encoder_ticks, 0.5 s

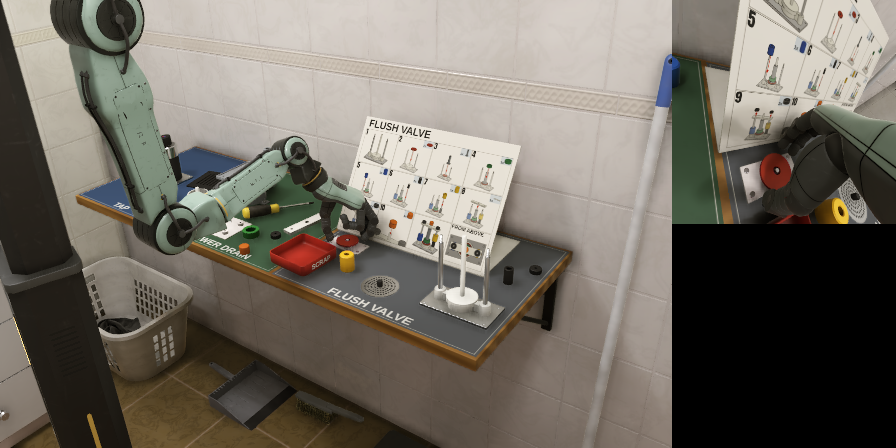R joints -13 1 103 -24 -76 43, 569 47 35, 0 1 -100, 87 -48 -1, 65, tips 20 13 149, 30 98 150, 8 98 150, -13 48 80. Torso joints 776. Base. Camera -185 -1135 802, 46 75 -47, 84 -55 -6
1896,2056,3216,1771,1187,2533,65,20,13,149,30,98,150,8,98,150,-13,48,80,776,0,0,2048

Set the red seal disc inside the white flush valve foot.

1896,2054,3196,1768,1208,2544,49,20,21,149,30,88,150,8,88,150,-13,48,80,776,0,0,2048
